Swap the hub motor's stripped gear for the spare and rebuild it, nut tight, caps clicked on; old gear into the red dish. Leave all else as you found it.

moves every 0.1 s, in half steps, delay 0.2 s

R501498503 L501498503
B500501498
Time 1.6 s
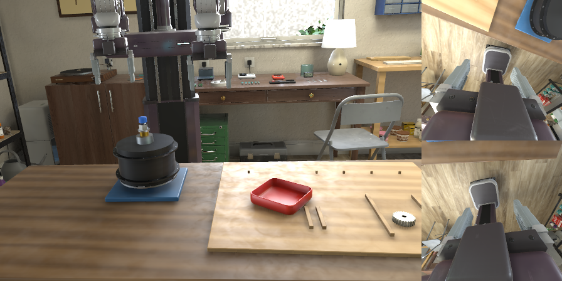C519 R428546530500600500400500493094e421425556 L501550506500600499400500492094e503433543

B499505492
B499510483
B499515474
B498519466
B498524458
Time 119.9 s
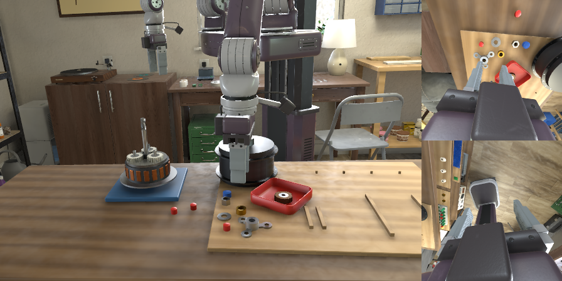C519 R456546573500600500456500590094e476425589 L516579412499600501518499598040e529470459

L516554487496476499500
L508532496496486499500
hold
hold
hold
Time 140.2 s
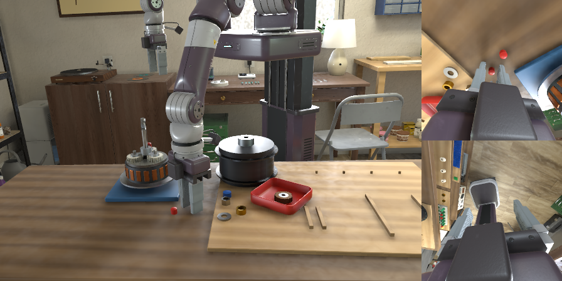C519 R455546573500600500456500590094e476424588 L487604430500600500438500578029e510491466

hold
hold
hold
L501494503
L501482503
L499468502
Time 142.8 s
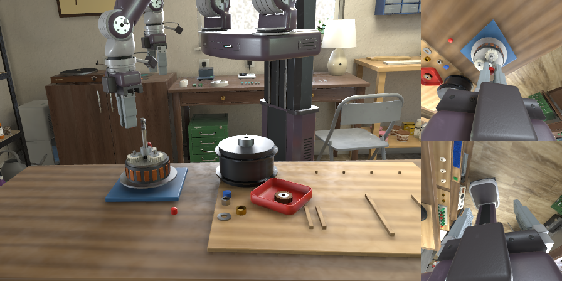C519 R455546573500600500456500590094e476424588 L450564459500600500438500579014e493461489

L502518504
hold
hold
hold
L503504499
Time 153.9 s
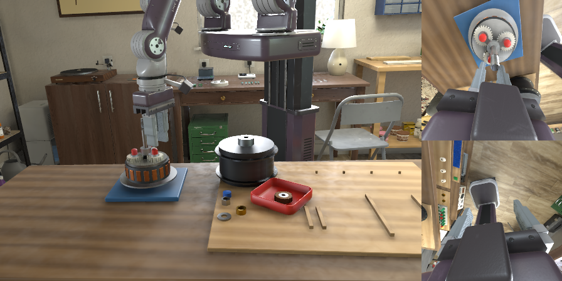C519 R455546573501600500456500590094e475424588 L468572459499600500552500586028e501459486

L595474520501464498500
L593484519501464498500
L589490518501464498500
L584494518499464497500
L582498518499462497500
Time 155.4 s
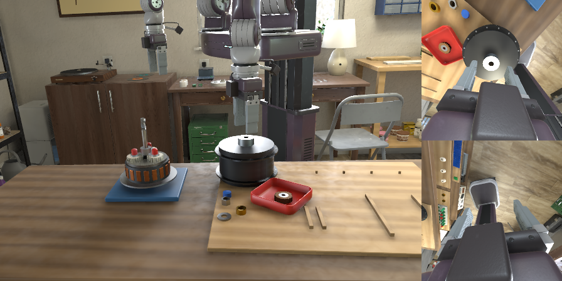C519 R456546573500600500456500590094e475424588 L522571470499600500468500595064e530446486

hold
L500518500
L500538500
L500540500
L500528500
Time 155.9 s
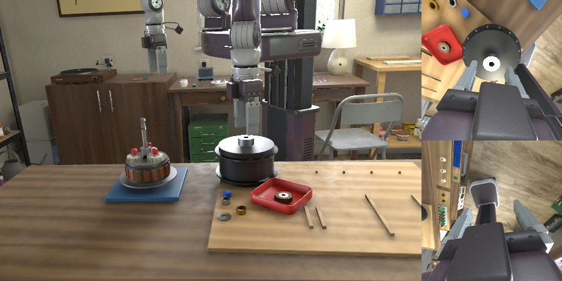C519 R456546573500600500456500590094e475424588 L522572470499600500468500595064e530448484

L501514503
L502504504
hold
L502498501498500499460
L502498501500500500460
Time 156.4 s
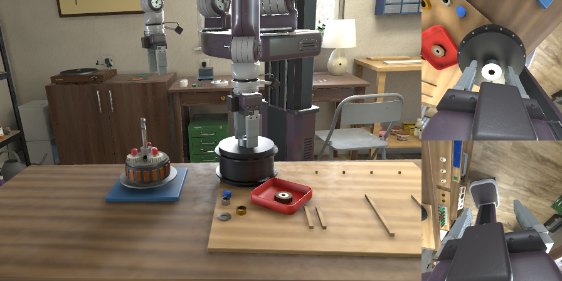C519 R455546573500600500456500590094e475424588 L522579469500600500468500595064e528454482

L501498503500500500460
L500498500500500500490
L500496500500500500490
L500482500500500500490
L499462502
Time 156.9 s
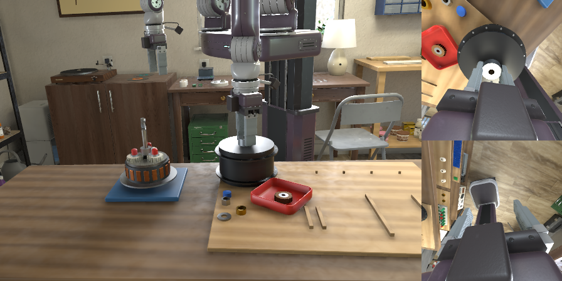C519 R455546573500600500456500590094e475424588 L522579469500600500468500595039e528453481

L493430500499498502500
L487406501e517426554
L471388500
L455390499
L438400495
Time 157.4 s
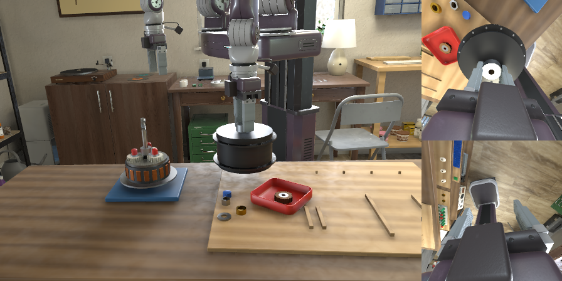C519 R455546573500600500456500590094e475424588 L521567469499600500467500595039e530443488

L426410492499502502500
L417416490499504502500
L412420492499506502500
L409424492
L406428493
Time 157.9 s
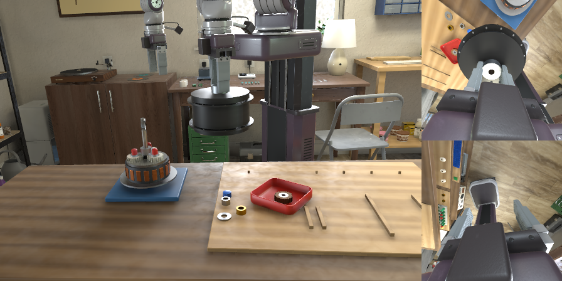C519 R455546573500600500456500590094e475424588 L504542468500600501469499595039e529429500

L402434492498502503500
L399440493
L395446492498500503500
L395452492498498503500
Re500500500 L408468494498496503500e445514485
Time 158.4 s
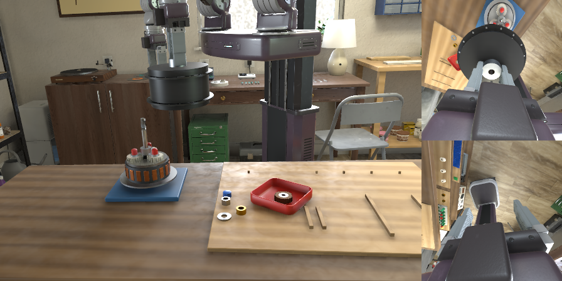C519 R455546573500600500456500590094e475424588 L479526466501600501471500596039e521427502

L428486495
L458516498499498502500
L484544502
L499572502
L503592502
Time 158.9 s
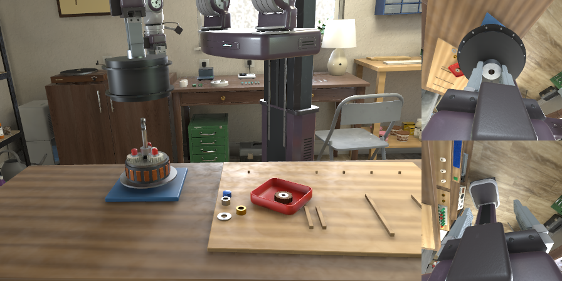C519 R455546573500600500456500590094e475424588 L458522463500600500468500595039e508431499

L503600502
L502594504
L502568504
L503538502
L503512502
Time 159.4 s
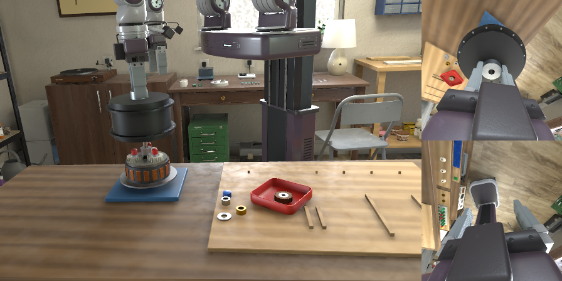C519 R455546573500600500456500590094e475424588 L458547464500600500468500595039e501444494

L502498504
L501492503
hold
hold
L503498502
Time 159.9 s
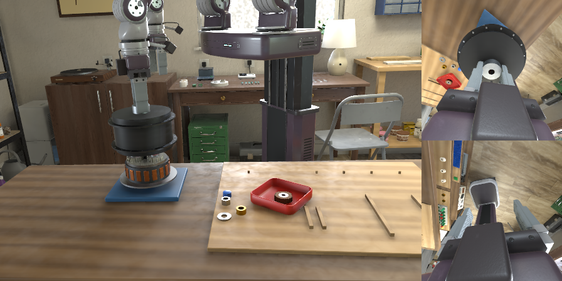C519 R455546573500600500456500590094e475424588 L458553464500600500468500595039e499447492

L503504502
L503506502
L501506503
L502516504
L502526504
L503530502
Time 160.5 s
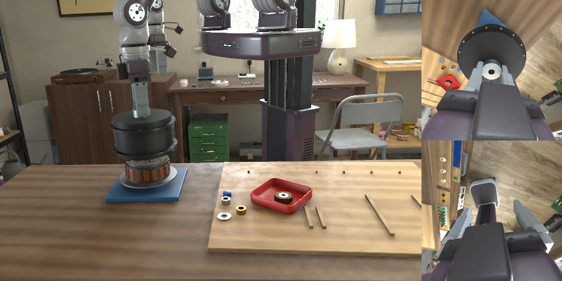C519 R455546573500600500456500590094e475424588 L458556463500600500468500595039e498449492

L502528501
L503514502
hold
hold
L502492504
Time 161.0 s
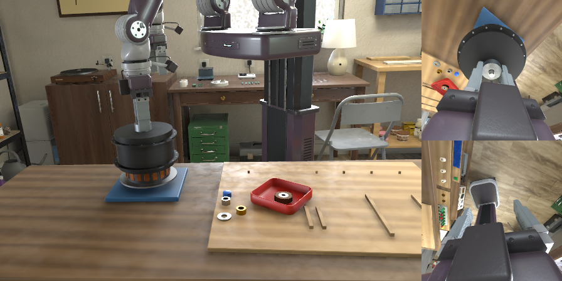C519 R455546573500600500456500590094e475424588 L458565463500600500468500595039e496455490

hold
hold
hold
L501492503
hold
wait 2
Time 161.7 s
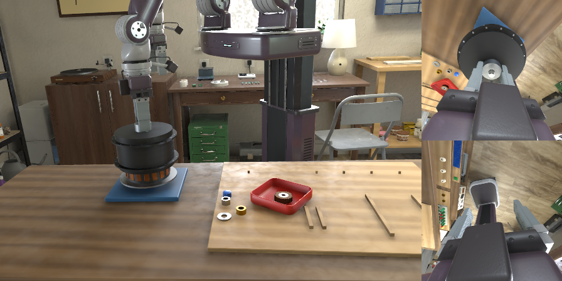C519 R455546573500600500456500590094e475424588 L458565464500600500468500595039e496455490

L503510502
L503526502
L502532504
L499532502499500502525
L501518503
L503500502500500500500
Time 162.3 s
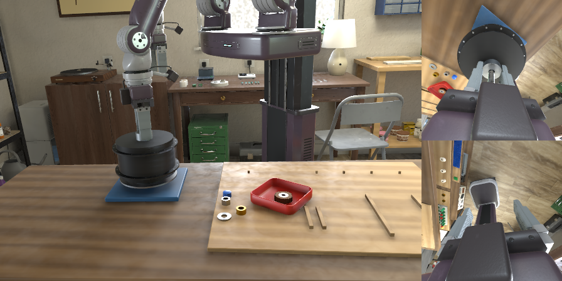C519 R455546573500600500456500590094e475424588 L458572464500600500468500595039e494459489

L505498503
L503498502
L502486501
L502468501
L502440501
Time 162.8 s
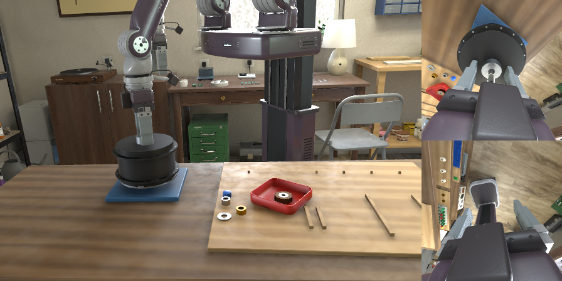C519 R455546573500600500456500590094e475424588 L458573464500600500468500595064e494461489

L504420501
L518422491
L534440477501500498472
L558464457
L577486443
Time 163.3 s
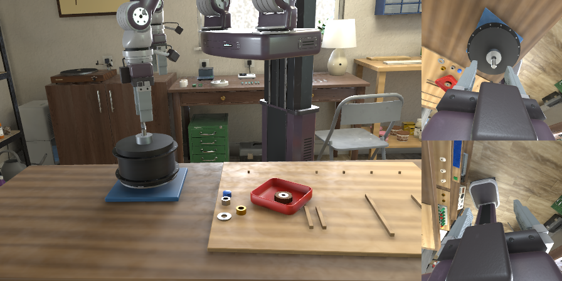C519 R455546573500600500456500590094e475424588 L460556462499600499468500595064e499450491

L587506438
L588520436
L587530438
L586538440
L582544442
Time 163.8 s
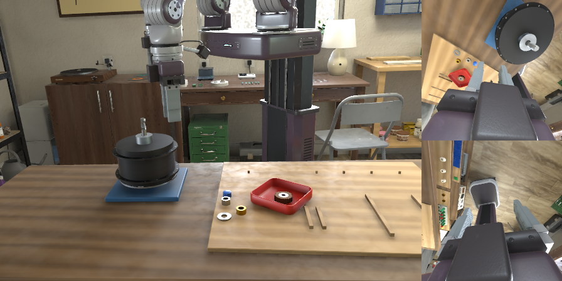C519 R455546573500600500456500590094e475424588 L480556447499600500468499595036e509446483

L579550442
L577558446497500501500
L575564449
L568570452
L561576456
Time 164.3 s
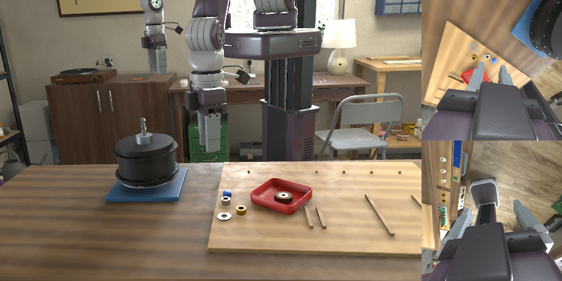C519 R455546573500600500456500590094e475424588 L501570431499600500468499595036e519455470

L549584466
L537584477
L522564488
L512542496
L504520501
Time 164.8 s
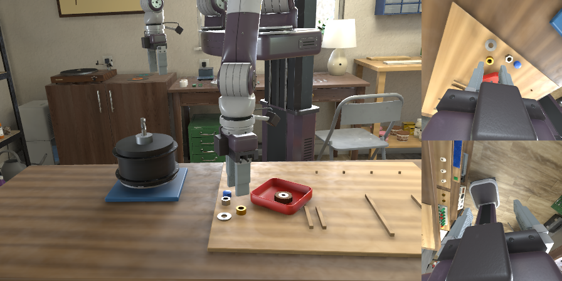C519 R456546573500600500456500590094e475424588 L514591421499600501468499595036e526474459

hold
hold
hold
L501514503
L501530503
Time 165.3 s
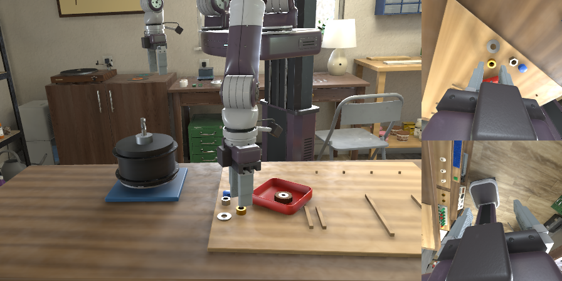C519 R455546573500600500456500590094e475424588 L515595421499600500468500595036e527480458

L501532503
L499524502
L501512503
hold
hold
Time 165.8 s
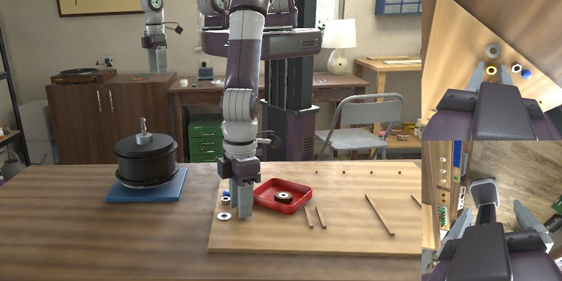C519 R455546573500600500456500590094e475424588 L515602421500600500468500595036e527486457

L501498503500500500464
L501498503
hold
hold
L501494503
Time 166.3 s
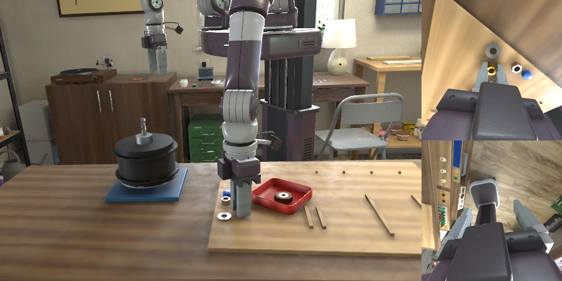C519 R455546573500600500456500590094e475424588 L515602421500600500468500595020e527486457

L501482503
L501466503
L493440507
L483418515
L469408528
L457408536
